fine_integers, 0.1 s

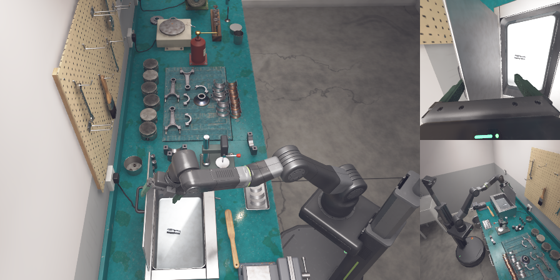R 506 644 352, 32 32 -89, -63 -63 -45, 110. Camera -101 1060 1576, 42 -47 -78, -74 -68 1
50641,64357,35193,-24915,10368,-2460,10990

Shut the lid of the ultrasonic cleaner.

49901,63607,35427,-25338,10549,-2218,10980
